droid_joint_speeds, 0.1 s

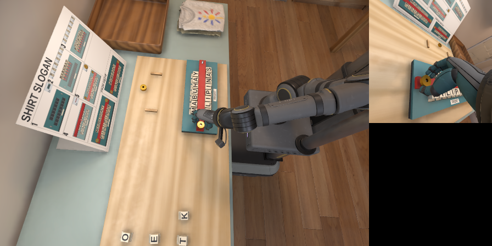R joints 61 -30 85 119 -3 46 66, 410 150 66, 0 0 -100, 82 -58 0, 31, tips 13 17 105, 21 60 106, 6 61 106. Torso joints 359. Base. Camera 498 425 739, -4 -38 -93, -100 -7 7

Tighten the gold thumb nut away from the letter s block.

[-1.81, 0.71, -1.97, 0.42, 0.10, -0.88, -2.15, 0.62, 0.000, 0.000, 0.000, 0.000, 0.000, 0.000, 0.000, 0.000, 0.000, 0.000, 0.000, 0.000, 0.00]
